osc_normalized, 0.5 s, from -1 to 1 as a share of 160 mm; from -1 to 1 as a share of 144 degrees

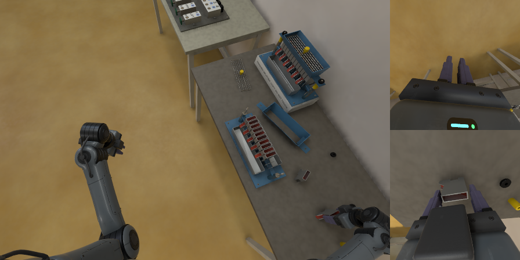R 248 -634 65, 0 0 -100, 53 -85 -1, 68. L 361 370 206, 0 0 -100, 100 0 0, 17. Base. Camera 215 9 966, 36 6 -93, 16 -99 0

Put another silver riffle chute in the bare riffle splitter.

[0.001, -0.001, -0.003, 0.000, 0.000, 0.000, -0.04, 0.000, 0.000, 0.000, 0.000, 0.000, 0.000, 0.64, 0.000, 0.000, 0.000]
